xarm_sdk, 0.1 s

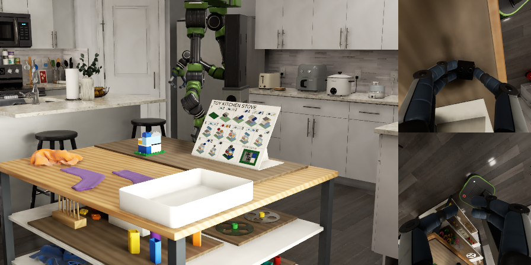R 345 -175 1121, 0 0 -100, -79 -62 0, 21, tips 0 -19 129, 12 18 131, -12 18 131. L -84 613 905, 2 1 -100, -77 -63 -2, 27, tips 0 23 145, 12 -20 147, -12 -20 147. Base. Camera -858 3006 1410, 31 -94 -18, -95 -31 0
right.set_servo_cartesian([345.2, -174.8, 1120.8, 179.9, 0.0, -51.9])
right.set_gripper_position(140)
right.move_thumb(0.0, -19.4, 129.3)
right.move_index(11.5, 18.5, 130.8)
right.move_middle(-11.5, 18.4, 130.7)
left.set_servo_cartesian([-83.8, 612.9, 905.5, -178.9, -0.3, -50.6])
left.set_gripper_position(180)
left.move_thumb(0.0, 23.5, 144.9)
left.move_index(11.5, -20.1, 146.5)
left.move_middle(-11.5, -20.4, 146.9)
base.move(0.0, 0.0, 0.0)

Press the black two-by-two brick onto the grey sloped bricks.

right.set_servo_cartesian([345.2, -174.7, 1120.9, 179.9, 0.0, -51.9])
right.set_gripper_position(138)
right.move_thumb(0.0, -19.0, 128.9)
right.move_index(11.5, 18.4, 130.4)
right.move_middle(-11.5, 18.1, 130.7)
left.set_servo_cartesian([-84.3, 612.6, 912.7, -178.9, -0.3, -50.6])
left.set_gripper_position(73)
left.move_thumb(0.0, 1.0, 135.8)
left.move_index(11.5, -1.2, 139.5)
left.move_middle(-11.5, -3.3, 140.0)
base.move(0.2, -0.1, 0.0)
